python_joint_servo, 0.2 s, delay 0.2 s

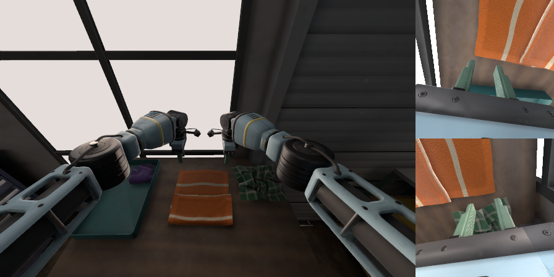R joints 95 0 -92 29 90 -85 -59, 618 -92 125, -7 1 -100, 100 -2 -7, 36. L joints 95 4 -90 32 87 -86 -64, 622 132 127, -8 1 -100, -100 3 8, 36. Torso joints 491. Base. Head 0 38. Camera 135 0 627, 79 0 -61, 0 -100 0
right.servo_j([1.659, -0.004, -1.605, 0.513, 1.572, -1.476, -1.033])
right.gripper.move(0.036)
left.servo_j([1.656, 0.076, -1.571, 0.563, 1.524, -1.503, -1.112])
left.gripper.move(0.036)
torso.move(0.491)
base.move(0.000, 0.000, 0.000)
head.move(0.002, 0.662)

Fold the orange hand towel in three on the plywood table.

right.servo_j([1.630, 0.049, -1.333, 0.649, 1.303, -1.571, -0.970])
left.servo_j([1.624, 0.128, -1.319, 0.703, 1.281, -1.595, -1.051])
torso.move(0.471)
